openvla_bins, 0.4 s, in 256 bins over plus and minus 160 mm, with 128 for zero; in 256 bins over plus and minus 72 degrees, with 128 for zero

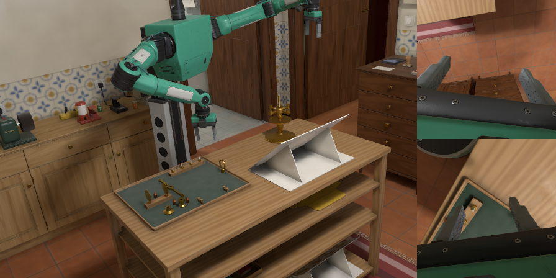R -9 -6 1957, 13 86 49, 98 -3 -20, 70. L 561 -567 2205, 10 91 40, -28 -36 89, 110. Base. Camera 902, -10 -91 -40

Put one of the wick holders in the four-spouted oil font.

101 170 129 120 128 130 162 128 128 128 128 128 128 255 128 128 128
